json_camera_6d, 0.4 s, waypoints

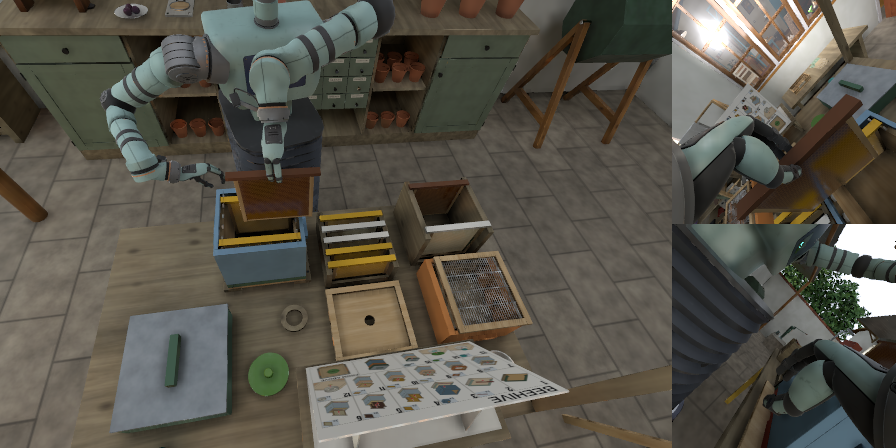R -382 -134 1049, 39 42 82, 89 -41 -21, 30, tips 12 17 105, 18 60 105, 4 60 106. L -140 -115 741, -8 56 83, -16 -83 54, 15, tips 13 -25 104, 18 -52 105, 3 -53 105. Base. Camera 985, 8 -56 -82
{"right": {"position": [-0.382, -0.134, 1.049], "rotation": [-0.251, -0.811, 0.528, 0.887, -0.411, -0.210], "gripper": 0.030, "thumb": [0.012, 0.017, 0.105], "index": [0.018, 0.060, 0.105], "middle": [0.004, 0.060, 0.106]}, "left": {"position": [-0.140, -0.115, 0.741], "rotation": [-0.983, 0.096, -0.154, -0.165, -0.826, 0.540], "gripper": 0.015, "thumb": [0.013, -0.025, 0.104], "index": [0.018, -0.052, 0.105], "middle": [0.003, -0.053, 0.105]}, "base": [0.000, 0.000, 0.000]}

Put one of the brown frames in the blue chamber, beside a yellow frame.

{"right": {"position": [-0.382, -0.134, 1.049], "rotation": [-0.251, -0.811, 0.529, 0.887, -0.411, -0.211], "gripper": 0.031, "thumb": [0.013, 0.017, 0.105], "index": [0.017, 0.060, 0.105], "middle": [0.004, 0.061, 0.106]}, "left": {"position": [-0.190, -0.094, 0.739], "rotation": [-0.983, 0.090, -0.159, -0.163, -0.821, 0.547], "gripper": 0.000, "thumb": [0.014, -0.041, 0.099], "index": [0.017, -0.041, 0.101], "middle": [0.003, -0.048, 0.103]}, "base": [0.000, 0.000, 0.001]}
